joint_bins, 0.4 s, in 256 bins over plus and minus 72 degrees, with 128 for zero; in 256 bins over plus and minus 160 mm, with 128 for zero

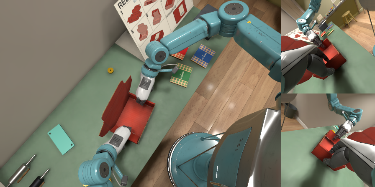R joints 85 43 -88 95 110 -48 -51, 499 -93 26, 1 14 -99, 3 99 14, 0, tips 15 41 123, 16 57 124, 7 46 63. L joints 63 33 -53 95 89 -71 -44, 499 75 38, 0 -12 -99, 0 99 -12, 12, tips 15 -29 125, 15 -69 126, 6 -43 74. Torso joints 222. Base. Camera 417 109 770, 13 -29 -95, -91 -42 0

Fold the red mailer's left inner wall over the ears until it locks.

128 128 128 128 128 128 128 1 128 128 128 128 128 128 128 128 128 127 129 129 128 129 129 126 12 128 123 128 128 127 129 128 128 128 128 128 128 128
